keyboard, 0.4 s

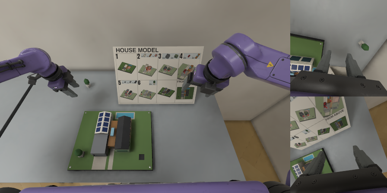R 190 392 306, -5 96 28, 97 11 -22, 80. L -335 500 387, 14 98 15, -8 -14 99, 43. Base. Head -1 55. Camera 1435, 0 82 57, 100 0 0

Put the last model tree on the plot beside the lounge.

L> a16 f24 w77 k4 q10 l8
